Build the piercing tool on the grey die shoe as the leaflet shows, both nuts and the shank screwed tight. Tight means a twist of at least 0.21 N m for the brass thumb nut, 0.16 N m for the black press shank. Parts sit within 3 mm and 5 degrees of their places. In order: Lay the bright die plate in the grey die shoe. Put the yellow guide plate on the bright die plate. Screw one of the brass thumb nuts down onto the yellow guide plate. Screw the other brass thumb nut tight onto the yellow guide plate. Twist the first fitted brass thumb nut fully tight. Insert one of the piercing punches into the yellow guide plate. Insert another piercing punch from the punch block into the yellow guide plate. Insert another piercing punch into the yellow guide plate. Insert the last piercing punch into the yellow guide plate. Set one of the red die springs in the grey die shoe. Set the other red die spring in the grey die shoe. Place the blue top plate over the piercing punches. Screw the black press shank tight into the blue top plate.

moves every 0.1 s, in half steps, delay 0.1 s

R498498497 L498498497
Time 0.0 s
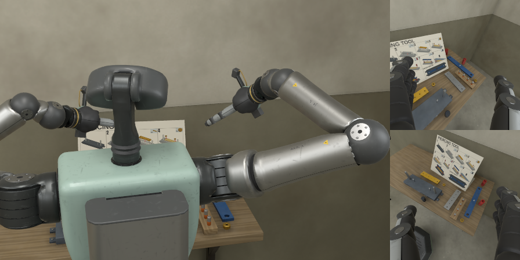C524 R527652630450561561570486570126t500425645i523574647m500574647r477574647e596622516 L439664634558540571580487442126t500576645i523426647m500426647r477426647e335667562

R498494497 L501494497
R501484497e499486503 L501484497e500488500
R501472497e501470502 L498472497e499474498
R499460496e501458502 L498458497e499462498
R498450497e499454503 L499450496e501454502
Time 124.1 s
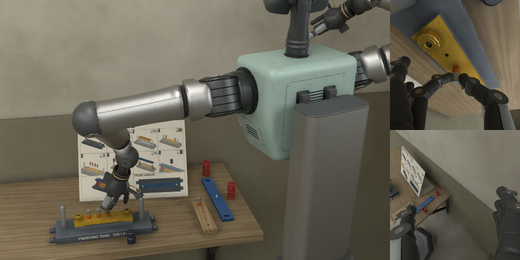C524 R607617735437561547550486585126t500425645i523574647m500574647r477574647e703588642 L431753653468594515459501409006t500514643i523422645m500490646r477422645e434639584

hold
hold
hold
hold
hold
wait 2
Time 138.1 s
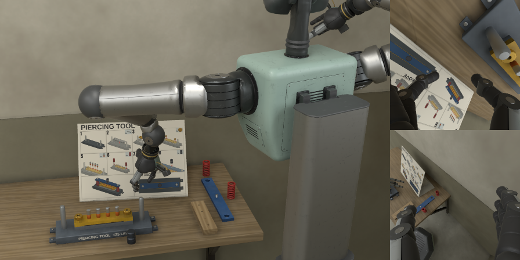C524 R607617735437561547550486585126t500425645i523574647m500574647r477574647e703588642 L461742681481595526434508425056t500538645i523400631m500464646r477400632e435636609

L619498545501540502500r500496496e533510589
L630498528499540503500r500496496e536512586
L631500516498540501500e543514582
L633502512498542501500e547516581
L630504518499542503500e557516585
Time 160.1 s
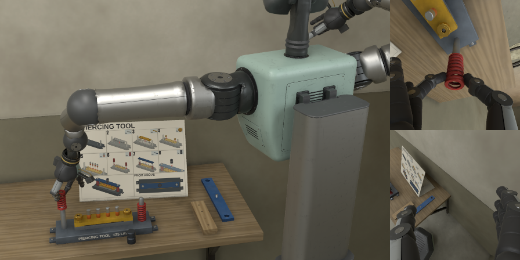C524 R607617735437561547550486585126t500425645i523574647m500574647r477574647e703588642 L393735644470594515459502409023t500521644i523411640m500480646r477421645e435626573

L502544499e498518516
L503552498
L503554498
L502548499
L503540501
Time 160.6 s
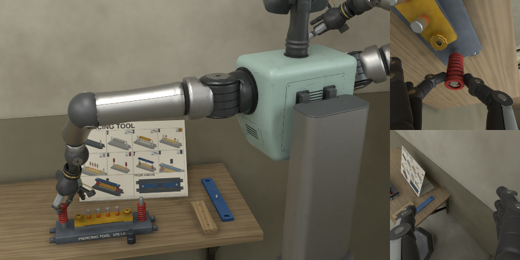C524 R607617735437561547550486585126t500425645i523574647m500574647r477574647e703588642 L393748644470594515459502409023t500521644i523411640m500480646r477421645e434631578

L503528498
L503518498
L503508498
hold
hold
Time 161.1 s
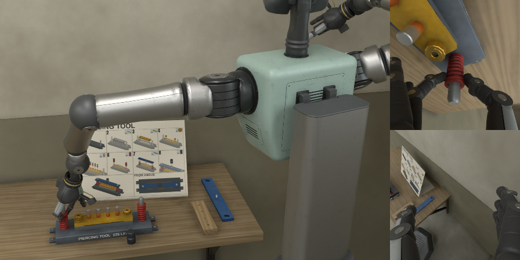C524 R607617735437561547550486585126t500425645i523574647m500574647r477574647e703588641 L393754644470594516459502409023t500521644i523411640m500480646r477421645e434634582

hold
Lt500474489i500501501m500540480r500501500
Lt500492501i500505503m500521494r500502501
Lt500520507i500508504m500487506r500504501
Lt500546504i500511505m500459504r500504501
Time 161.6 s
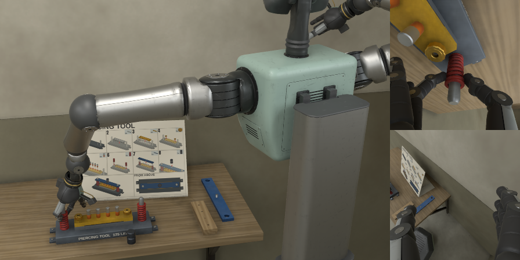C524 R607617735437561547550486585126t500425645i523574647m500574647r477574647e703588642 L394754644470594516459502409025t500522645i523414642m500480647r477422645e434634582

Lt500550499i500506502m500453501r500504501
Lt500541495
Lt500521494i500498498m500478494
Lt500510497i500500499m500487496
Lt500506497i500497497
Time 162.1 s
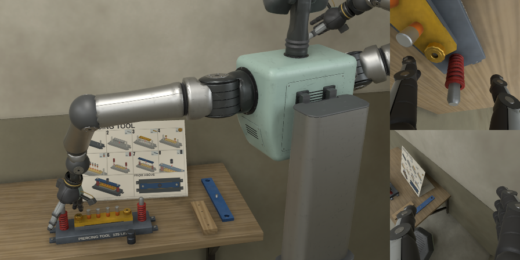C524 R607617735437561547550486585126t500425645i523574647m500574647r477574647e703588642 L394755644470594515459502409122t500572646i523428649m500432649r477426646e434634582

L502486499t500500499i500501497m500500499r500504500
L502468499t500495499i500504497m500507499r500508500
L508444502500504500500t500491500i500508498m500510500r500510500
L519424507497508502500t500489500i500509499m500510500r500511500
L547426519495514503500t500490500i500509499m500510500r500511500
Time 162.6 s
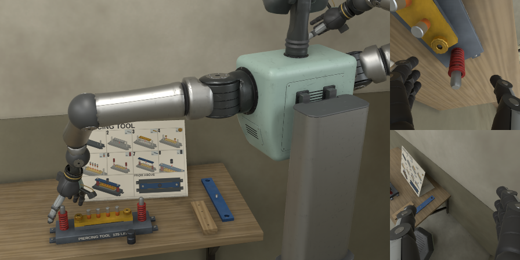C524 R607617735437561547550486585126t500425645i523574647m500574647r477574647e703588642 L395746645470594516458502409115t500568645i523435647m500436647r477435647e434631578

L581444535496518501500t500492500i500510500m500511500r500511500
L604464548494520499500t500494500i500510500m500511500r500511500e494490516
L613480554496520498500t500494500i500511500m500510500r500505500e492490539
L616490555498520497500t500493499i500504500m500504500r500505500e492496546
L617496552498520494500t500492499i500504500m500504500r500504500e492498553
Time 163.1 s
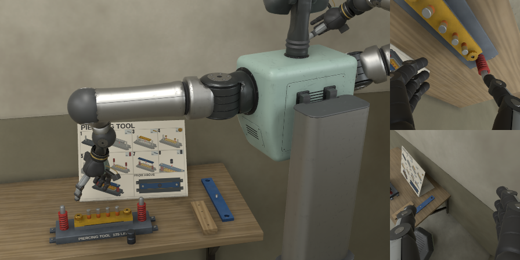C524 R607617735437561547550486585126t500425645i523574647m500574647r477574647e703588642 L419735656473595517443498418089t500557646i523450647m500451647r477449647e434628578

L617498549498518494500t500496500i500500499m500500499r500501500e494502562
L616498550501518494500t500495501i500506500m500506500r500505500e500500572
L616500550501518494500t500502500i500501500m500501500r500501500
L618498553501520494500t500498499i500501500r500502500
L617500552499520496500t500496499i500502500m500501500r500502500
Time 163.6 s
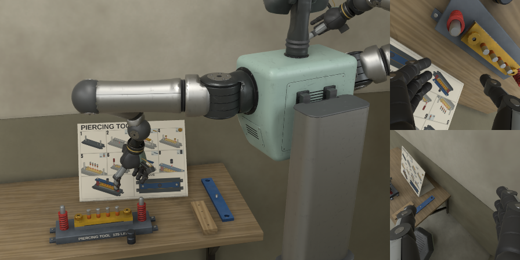C524 R607617735437561547550486585126t500425645i523574647m500574647r477574647e703588641 L450735670480596521429501429080t500552646i523454647m500454647r477453647e433628596

L615500553499518496500t500483499i500508500m500508500r500509500e514506599
L614504551499518496500t500498500i500499500m500499500r500499500e525506606
L616510550498520497500i500498500r500498500e532512609
L613518550495522496500e545518610
L614524551489522495500e558522615
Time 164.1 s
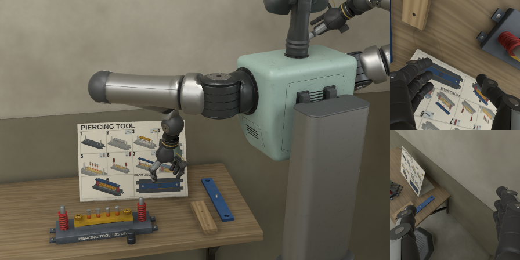C524 R608617735437561547550486585126t500425645i523574647m500574647r477574647e703588641 L481737684488597522417503444074t500546645i523454647m500454647r477454647e438630623

L610532549487522494500e569526610
L610540549485524496500
L604544548484524494500
L604550548481526493500
L591546542482524495500
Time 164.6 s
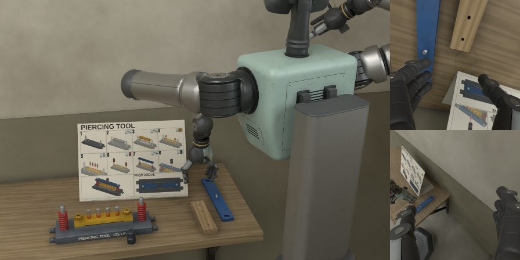C524 R608617735437561547550486585126t500425645i523574647m500574647r477574647e703588641 L511747698496599510407500463078t500548645i523454647m500453647r477453647e458638652

L578540534485520496500e584526557
L557538524489514495500
L529536512
L509528503499502498500
hold
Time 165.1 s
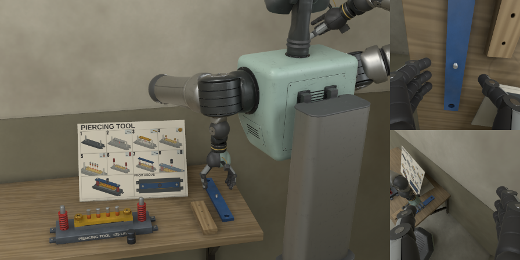C524 R608617735437561547550486585126t500425645i523574647m500574647r477574647e703588641 L527758705500600500403500475078t500548645i523454647m500453647r477453647e478647665

hold
hold
hold
hold
hold
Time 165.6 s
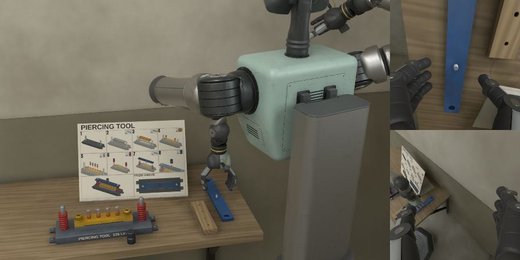C524 R608617735437561547550486585126t500425645i523574647m500574647r477574647e703588641 L527759705500600500403500476078t500548645i523454647m500453647r477453647e479648665

L497500495
hold
L497498495
L498498497
hold
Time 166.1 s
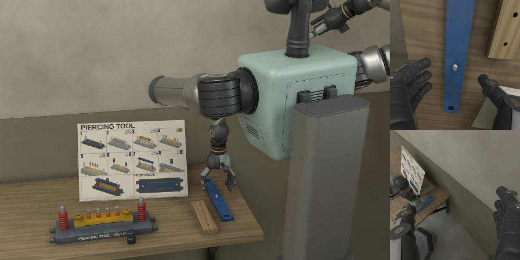C524 R608617735437561547550486585126t500425645i523574647m500574647r477574647e703588641 L526759704500600500403500476078t500548645i523454647m500453647r477453647e478648665

L499502498t500498500i500502500m500501500r500502500
L499514498500502500500t500495500i500505500m500505500r500505500
L498530497499502498500
L498540497i500505500r500505500
L499542498t500497500i500505500m500505500r500505500
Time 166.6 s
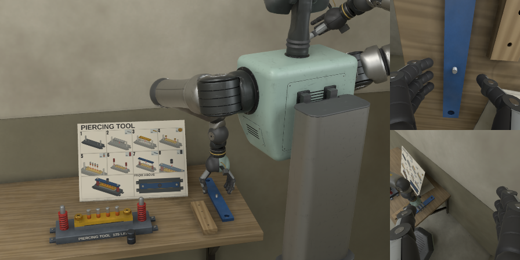C524 R608617735437561547550486585126t500425645i523574647m500574647r477574647e703588641 L526763705500600499403500476072t500545645i523457647m500456647r477457647e479650665

L499532498t500496500i500505500m500505500r500505500
L501522497t500496500i500505500m500505500r500505500
L499510498t500495500i500505500m500505500r500505500
Lt500495500i500505500m500505500r500505500
L498500497t500495500i500505500m500505500r500505500
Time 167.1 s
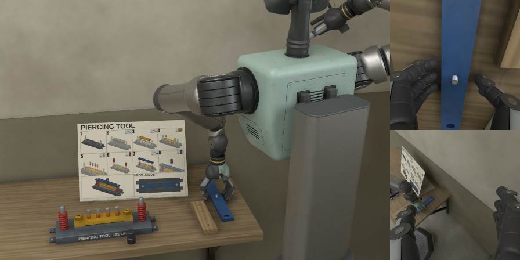C524 R608617735437561547550486585126t500425645i523574647m500574647r477574647e703588641 L526771705501600499403501477060t500540645i523464647m500463647r477464647e482655664

Lt500495500i500505500m500505500r500505500
Lt500495500i500505500m500505500r500505500
Lt500495500i500505500m500505500r500505500
Lt500495500i500505500m500505500r500505500
Lt500495500i500501500m500505500r500505500
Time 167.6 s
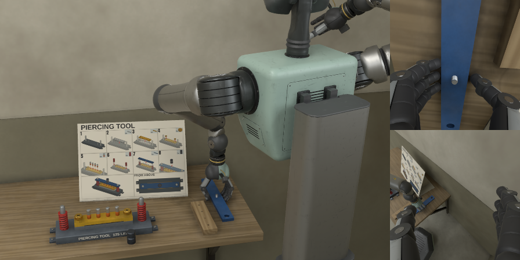C524 R608617735437561547550486585126t500425645i523574647m500574647r477574647e703588641 L526771705501600499403501477049t500534645i523470647m500468647r477470647e482655664

Lt500494500m500506500r500500499
Lm500506500r500499500
Lt500494500m500501500
L498500497t500494498i500504499m500504499r500503499
Lt500482494i500511498m500511497r500510498
L499498498t500471488i500518495m500519495r500517496
L498488497t500468485i500519494m500521494r500519495
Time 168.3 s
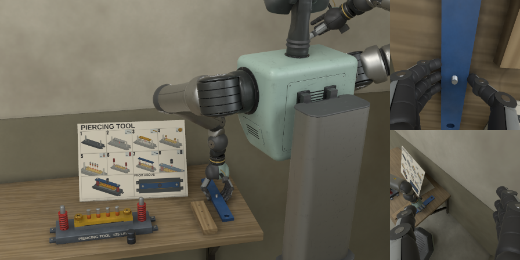C524 R608617735437561547550486585126t500425645i523574647m500574647r477574647e703588641 L526771705501600499403501477040t500529645i523471647m500471647r477471646e482655664

L498476497t500467485i500520494m500521494
L499454498e491468508
L503434501500500500500
L503410501
L502396496
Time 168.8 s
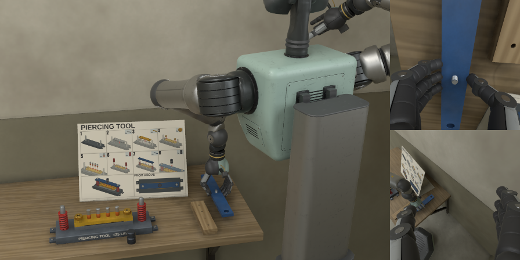C524 R607617735437561547550486585126t500425645i523574647m500574647r477574647e703588641 L526764705501600499403500476038t500528645i523472647m500472647r477472646e479650665

L499386496
L494386487500496500500
L479390473500488500500e461440485
L463400452500480500500e447430471
L449426431500472500500e437430456
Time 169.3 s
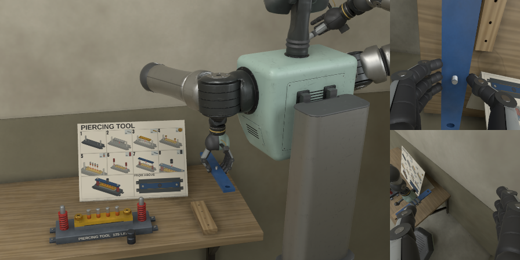C524 R608617735437561547550486585126t500425645i523574647m500574647r477574647e703588641 L524737702500600499404500473038t500528644i523472647m500472647r477472646e470635663

L439452416500466500500e429454441
L433474408500462500500e426482429
L431486409500462500500e429500420
L430492410500460500500e435504414
L427494409500460500500e438498404
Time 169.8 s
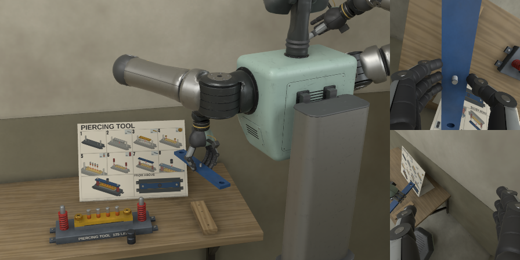C524 R608617735437561547550486585126t500425645i523574647m500574647r477574647e703588641 L508726681500600500417500444038t500528644i523472647m500472647r477472646e451626646

L424494412500460500500e444496395
L421492418500460500500e451496388
L414492423500458500500e455494383
L407492430500458500500e465494376
L402492440500458500500e476496379
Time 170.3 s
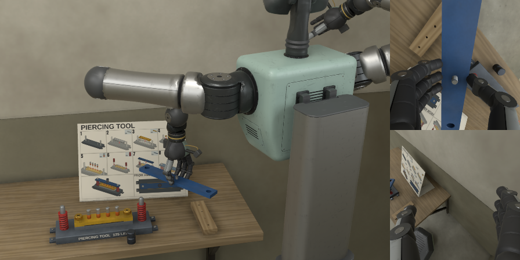C524 R607617735437561547550486585126t500425645i523574647m500574647r477574647e703588641 L487726659500600500444500417038t500528644i523472647m500472647r477472646e436625616

L399492450500458500500e486496386
L396492457500458500500e494496398
L396492464500458500500
L391490467501458502500
L394492468501458502500
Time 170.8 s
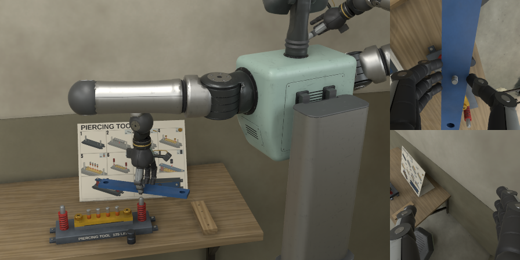C524 R607617735437561547550486585126t500425645i523574647m500574647r477574647e703588641 L459727646501600500481500402038t500528644i523472646m500472647r477472646e433625585

L401498470499462503500
L410506474499464503500
L426516480501472502500
L446526484500478500500
L472528490500488500500
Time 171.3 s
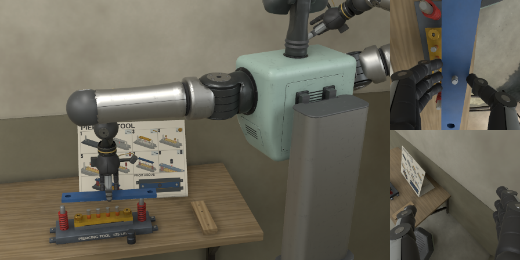C524 R607617735437561547550486585126t500425645i523574647m500574647r477574647e703588642 L433730639500600500515500401038t500528644i523472647m500473647r477472646e435627573

L492522496501496502500
L500508500
hold
L506490501
hold
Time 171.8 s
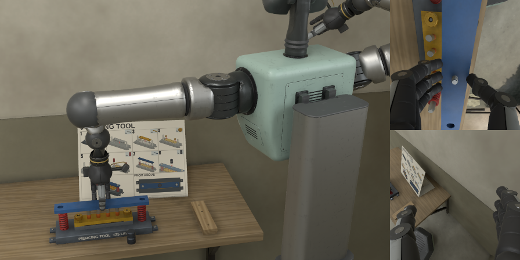C524 R607617735437561547550486585126t500425645i523574647m500574647r477574647e703588641 L428737638500600500521500402038t500528644i523472647m500473647r477472646e434628574

hold
hold
L504488499
L507488500
hold
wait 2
